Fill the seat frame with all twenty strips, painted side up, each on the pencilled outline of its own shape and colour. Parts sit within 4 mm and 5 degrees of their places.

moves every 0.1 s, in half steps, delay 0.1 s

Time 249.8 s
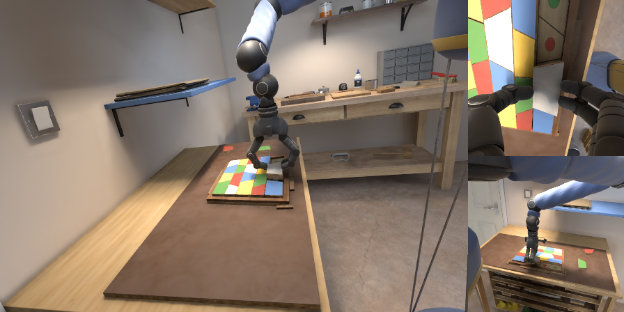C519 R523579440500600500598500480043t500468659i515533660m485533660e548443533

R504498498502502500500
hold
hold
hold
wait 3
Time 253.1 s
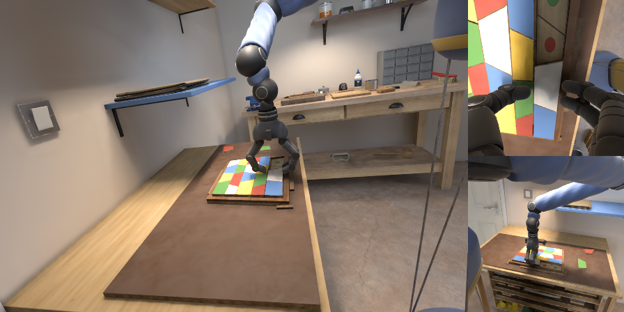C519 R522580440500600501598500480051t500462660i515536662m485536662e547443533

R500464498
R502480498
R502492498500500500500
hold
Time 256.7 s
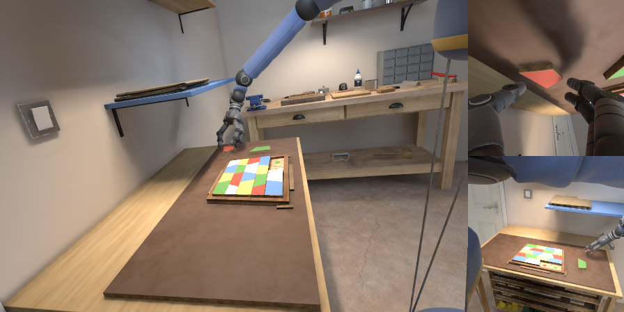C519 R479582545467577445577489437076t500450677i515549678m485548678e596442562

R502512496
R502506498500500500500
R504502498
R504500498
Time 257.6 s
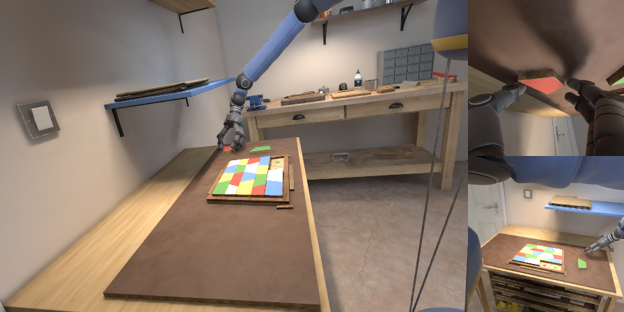C519 R479586544467577445577489437072t500452675i515546676m485546676e594444562

R495520488t500513483i500487484m500487484
R499514488t500513488i500489490m500489490
Rt500507497i500501501m500502501
Rt500501507i500501504m500502504
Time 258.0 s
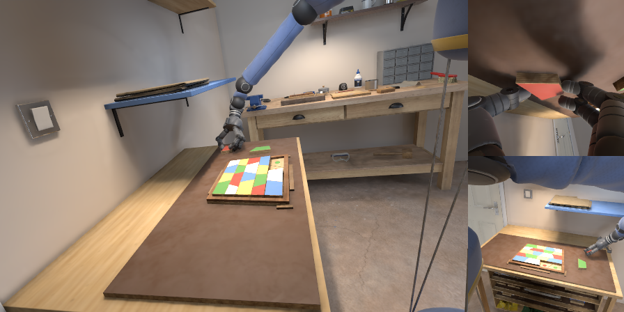C519 R478589543467577445577488437048t500465661i515535662m485534663e592446561

Rt500498509i500498503m500501503
Rt500500506i500496501m500497500
hold
Rt500504496i500493494m500495494
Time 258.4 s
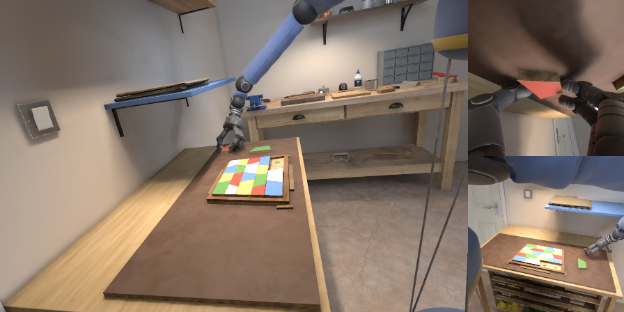C519 R478588543466577446577489437047t500464667i515535664m485533664e592446561

hold
Ri500494495
R504500496t500505496i500493497m500498499
R506492496
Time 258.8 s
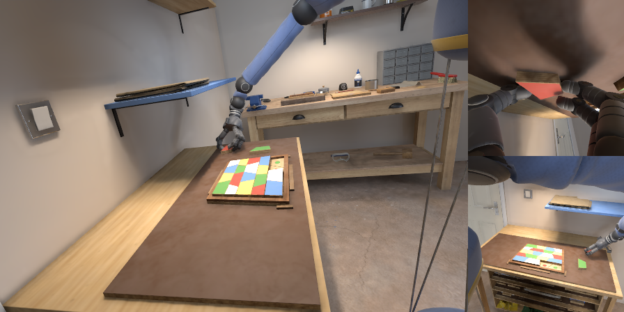C519 R478589543467577445577489437045t500464663i515534661m485529659e592446561

R504480498t500505497
R502466498t500505496i500493498m500498499
R504460498t500505497
R510464499m500499500
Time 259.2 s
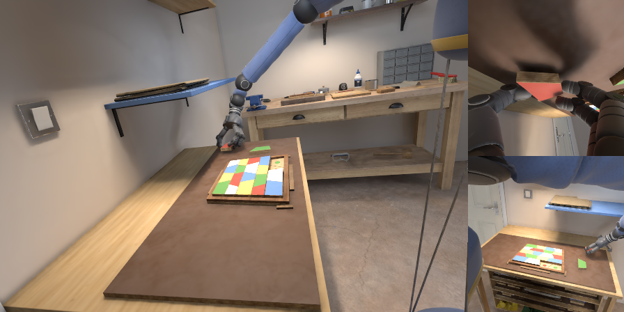C519 R478584543467577445577489437043t500465660i515534661m485527658e595444562

R522474499
R542484499
R562492502
R580496503
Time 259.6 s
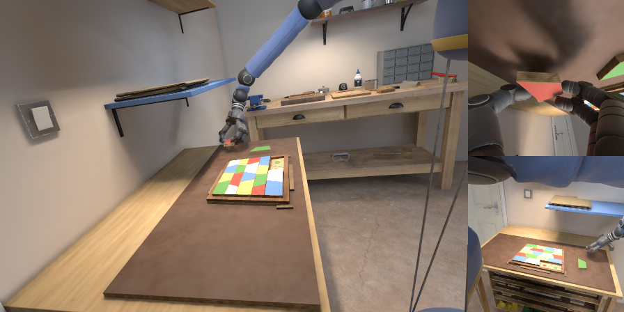C519 R486581543467577446577489437043t500465660i515534661m485527659e603440565

R586496501
R578500501498502500500
R560506502
R538510500
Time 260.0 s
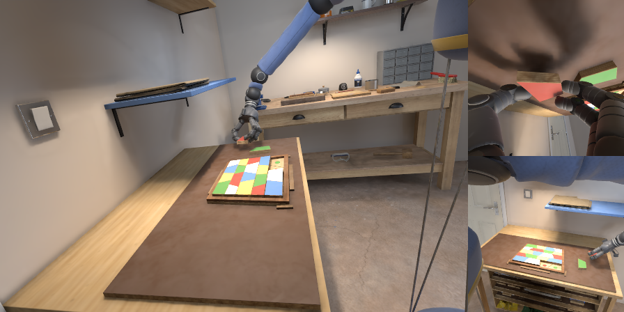C519 R503582544466577446576488437043t500465660i515534661m485527659e615437568

R520510499
R508516496
R504522498
R502520498
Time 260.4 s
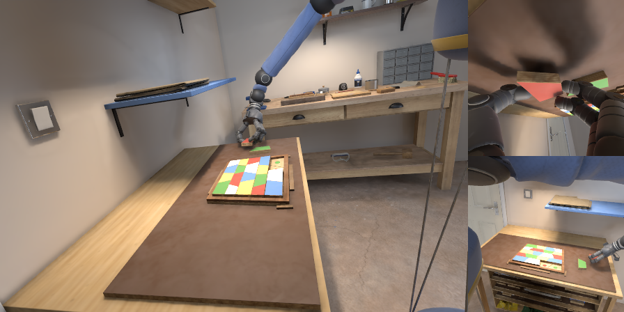C519 R505586544467577445577488437043t500465660i515534661m485527659e614438568

R502514500
R502508498
R502504498
hold
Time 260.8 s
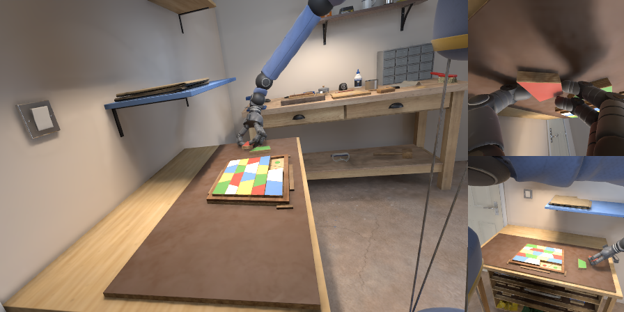C519 R505589544467577445577488437043t500465660i515534661m485527659e612439568

R504498498
hold
hold
R504492502t500503499i500494498
R506486506t500501500i500498500
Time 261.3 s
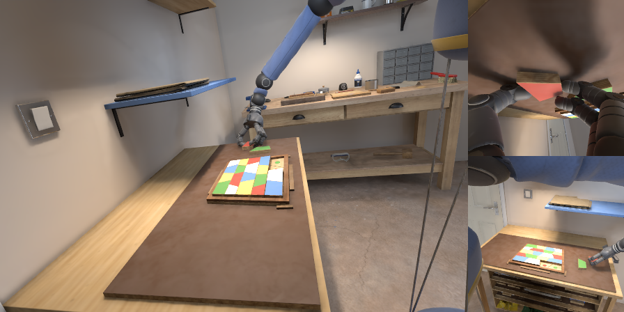C519 R505589544467577445577488437043t500465660i515534661m485527659e612439568

R506486504t500499501i500501501m500501500
R504490498t500498503i500502504m500502500
R502486496t500496506i500503506m500504500
R500478498t500495508i500503507m500505500
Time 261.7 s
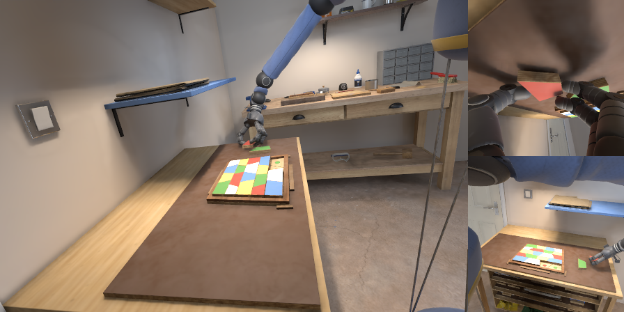C519 R506587545467577445577488437046t500463662i515536664m485528659e614438568

R502468500t500494508i500506508m500512512
R502462500t500494505i500504504m500511512
R502462498t500497502
R502468496t500500499m500503503
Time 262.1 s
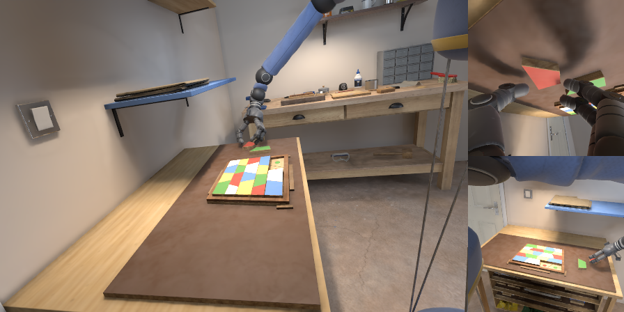C519 R505581545466577445576488437063t500456671i515542671m485540669e618436569

R502480498t500501499
hold
Rt500502498
Rt500500499
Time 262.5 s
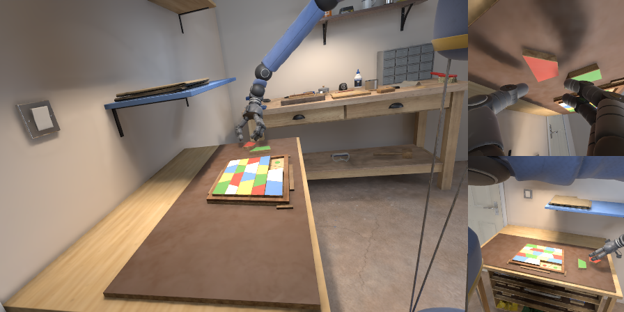C519 R505578545466577445576488437063t500456671i515542671m485542671e619435569

Rt500502498i500496494m500496494
R502494498t500504492i500495492m500495492
R502492498502498500500i500496492m500495492
R502492498508496500500t500503494i500498495
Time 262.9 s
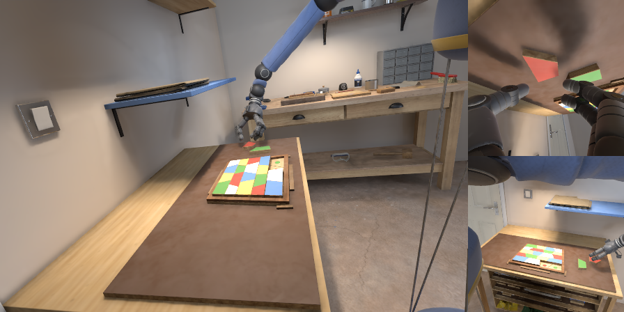C519 R505578545467577445577489437053t500461663i515536664m485537664e619435569

R504492498514492499500m500499498
R502492496527488492500t500501500i500499500
R500492496541486484500t500500505i500498500m500498499
R500492494551484477500t500499503i500499500m500500499
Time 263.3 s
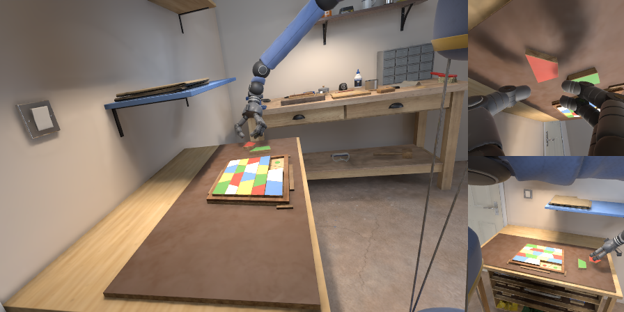C519 R506577545473585455580495441051t500462661i515535662m485535662e618434569

R502494494558484473500t500500499
R502502494554482471500t500501496i500501500e411508479
R502512496546482473500m500501501
R500518500535484480500
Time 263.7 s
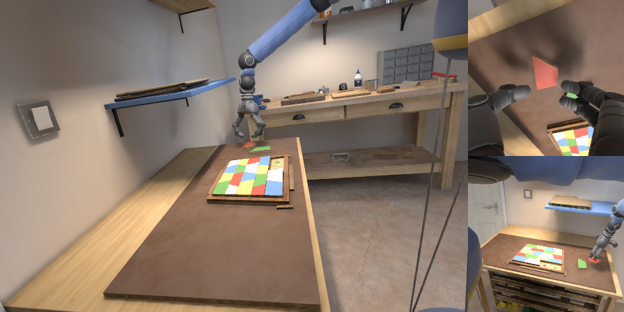C519 R507578546492599487586500450050t500463661i515535662m485535661e605435566

R502524498523488487500
R504522498
R504514498504498498500
R504506498
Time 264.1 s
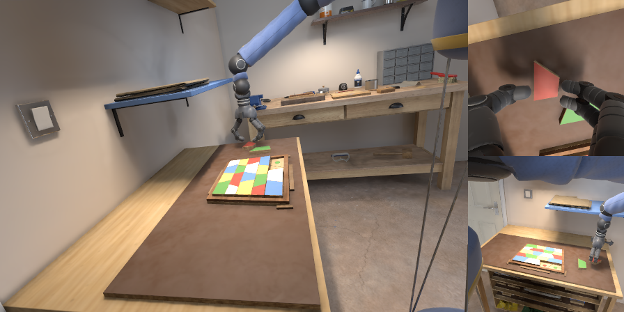C519 R507584546500600500590500456050t500463661i515535662m485536662e597437564

hold
hold
hold
hold
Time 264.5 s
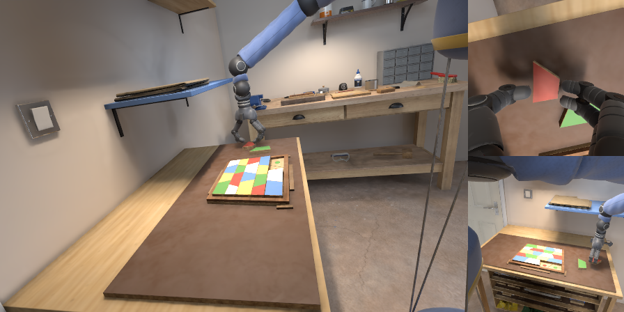C519 R507584546500600500590500456050t500463661i515535662m485536662e597438563

R502502498500498500500
R502508500
R502512500
R502514498
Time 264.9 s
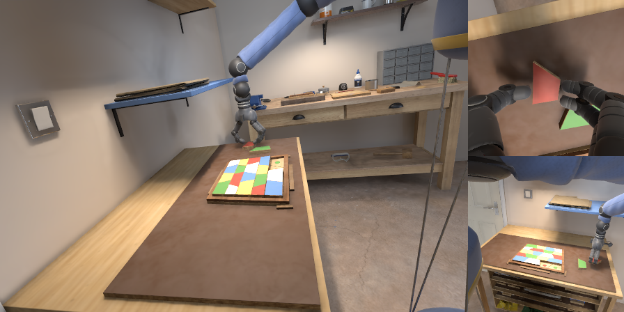C519 R507587546500600500590500457050t500463661i515535662m485536662e596438563

R500508498
hold
hold
hold
hold
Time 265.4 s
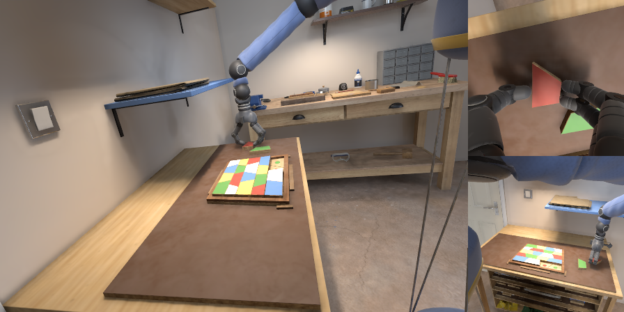C519 R507588546500600500590500457050t500463661i515535662m485536662e595439563

Rt500504498i500496498m500495498
Rt500502500i500499500m500498500
Rt500502500i500499500m500498500
Rt500501499i500498499m500498499
Rt500498500i500496499m500497499
hold
